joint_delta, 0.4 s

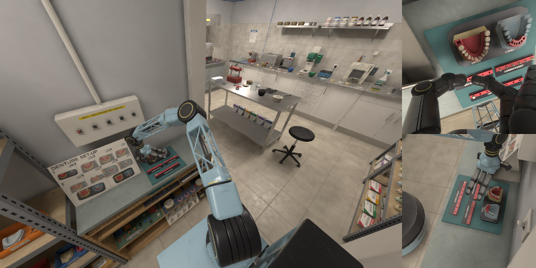R joints 21 67 54 85 114 -67 -24, 808 97 72, -1 -15 -99, -27 -95 15, 8, tips 0 -17 158, 30 124 158, 0 14 160, -30 123 159. Torso joints 632. Camera 11 154 914, 63 -44 -64, -57 -82 0

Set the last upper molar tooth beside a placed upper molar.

R511467475568555530784499t500501500i500501498m500500500r500504497
